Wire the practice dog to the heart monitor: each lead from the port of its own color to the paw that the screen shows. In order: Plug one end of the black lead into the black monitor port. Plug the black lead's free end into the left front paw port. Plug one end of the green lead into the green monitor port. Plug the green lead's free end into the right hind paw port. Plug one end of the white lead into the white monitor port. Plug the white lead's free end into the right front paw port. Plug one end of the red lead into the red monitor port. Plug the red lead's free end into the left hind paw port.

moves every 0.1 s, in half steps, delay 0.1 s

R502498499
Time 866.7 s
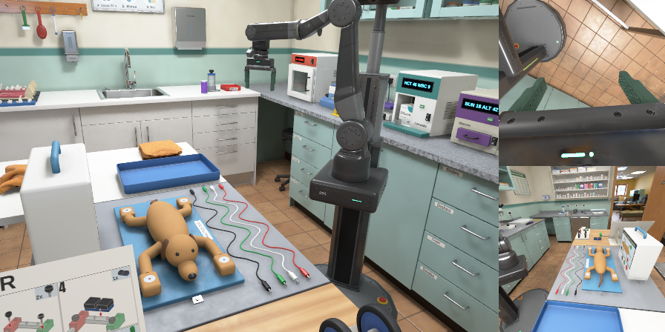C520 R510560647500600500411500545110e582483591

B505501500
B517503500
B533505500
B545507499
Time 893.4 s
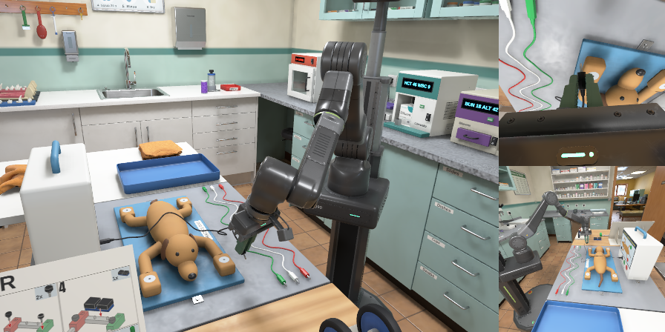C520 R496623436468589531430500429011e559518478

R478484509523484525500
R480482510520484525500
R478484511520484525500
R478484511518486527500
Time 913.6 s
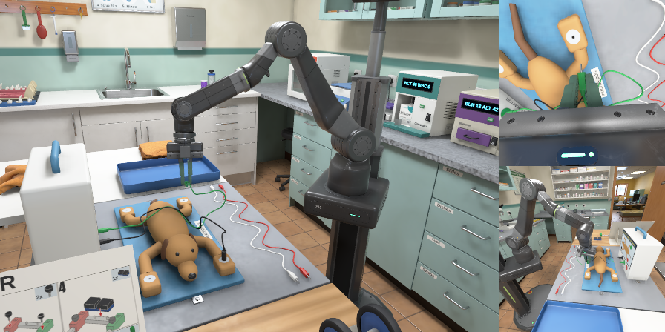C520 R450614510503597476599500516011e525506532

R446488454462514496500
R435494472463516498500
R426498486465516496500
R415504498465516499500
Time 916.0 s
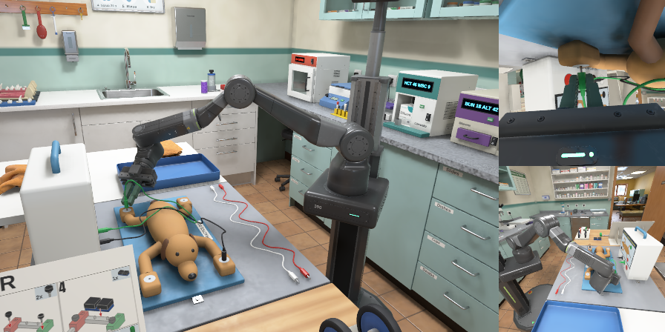C520 R405629501486550414599501484011e492547548

R503520500501500499500
R501526499
hold
hold
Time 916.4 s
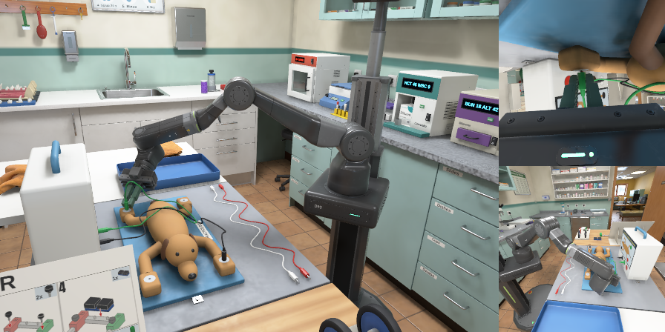C520 R405631501486549414599500484011e491549548

R503510500
R503506500
R503500500
R503498500
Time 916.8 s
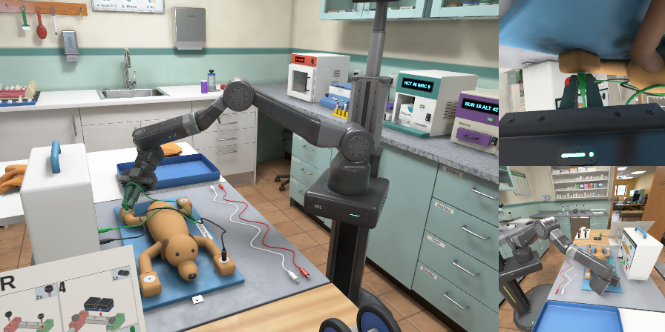C520 R405631501486549414599500484011e491548548

R503496500
hold
hold
hold
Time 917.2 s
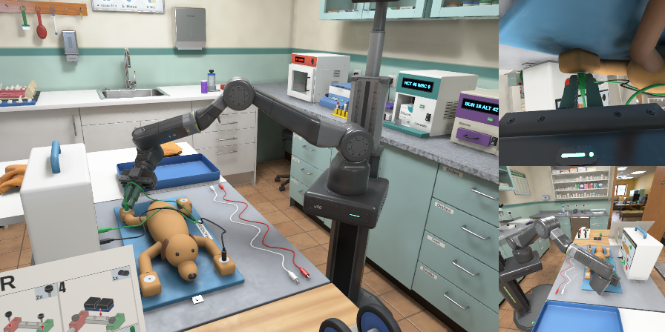C520 R405631501486551415599500484011e492548548

hold
R503494500
hold
hold
R503494500499500501510
R503494500499500501507
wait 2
R504500502
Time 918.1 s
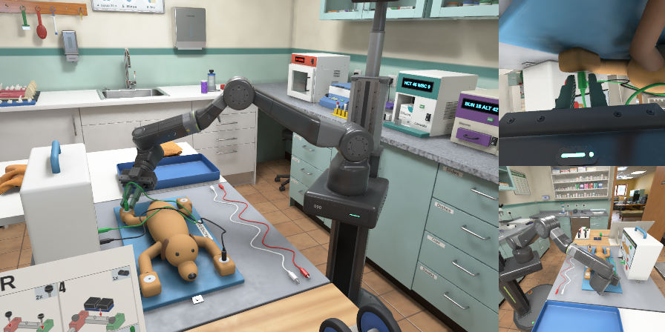C520 R405631501486550415599500484020e492547548

hold
R505490512
R507472529
R517450544504498499500
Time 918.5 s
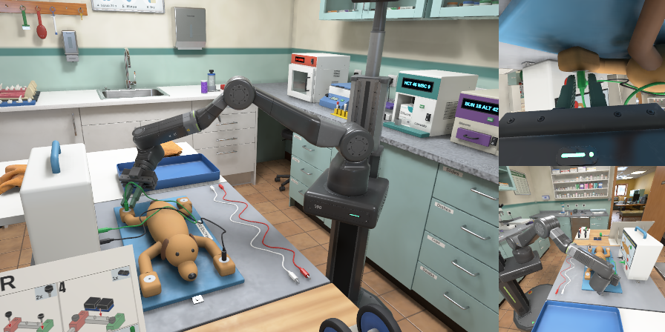C520 R406630502486550415599500484018e492547548

R532434552514494498500
R544430552524490497500
R551438551530488495500
R551456546534486496500
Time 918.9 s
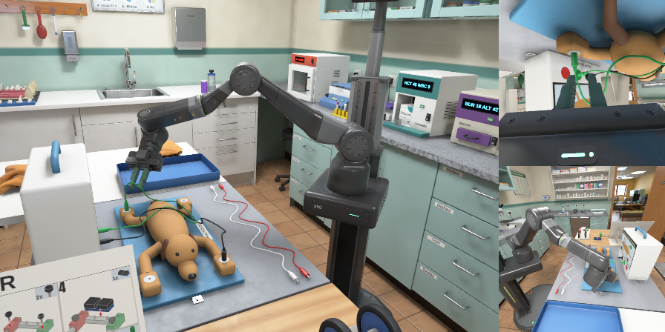C520 R411618512490558419599500488018e498534552

R548472543536486498500
R544486538536486498500
R543496537536486498500
R542502535535484501500
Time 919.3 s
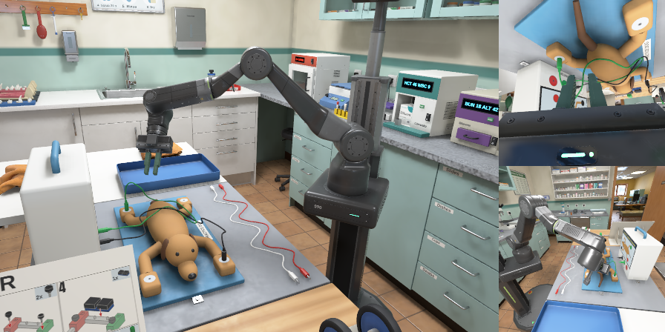C520 R421611522498577436600500498018e506523550

R539504538537484502500
R537502536537486502500
R537502536535486504500
R539502538534486505500
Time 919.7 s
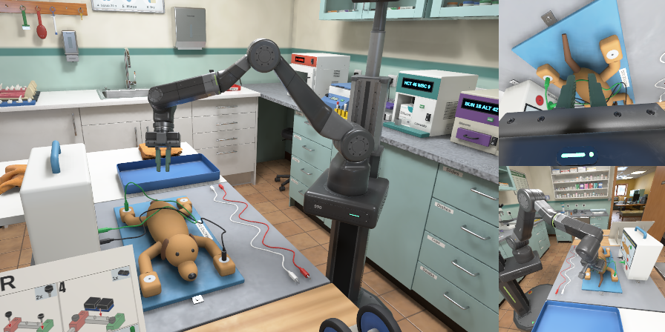C520 R430612530503591459600500509018e511517546

R537502536534486505500
R536500538535486506500
R536500538535486506500
R537502539535488506500
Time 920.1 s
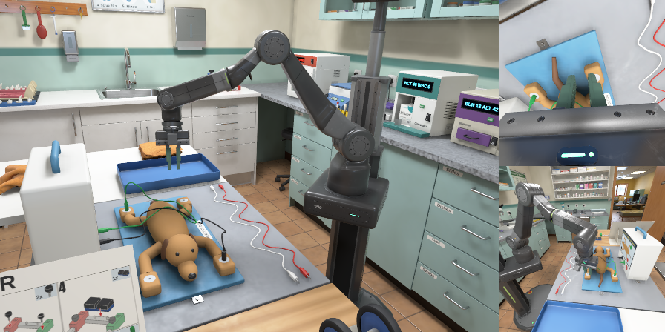C520 R437613538503599484598500519018e518510543

R539506541534488508500
R543512542533486511500
R548522548533486511500
R552532553533486511500
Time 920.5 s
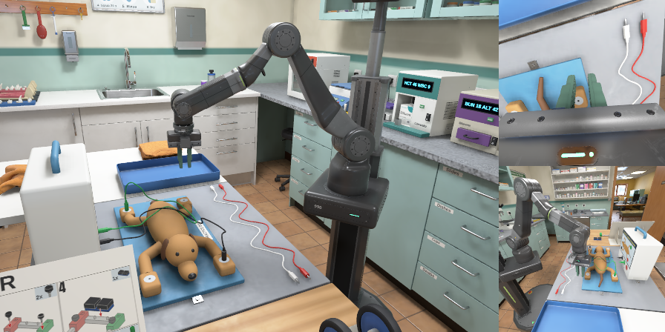C520 R446614547497600509596500529018e525505540

R556544557533486513500
R557550559533488513500
R557552556530488513500
R550546547523488511500
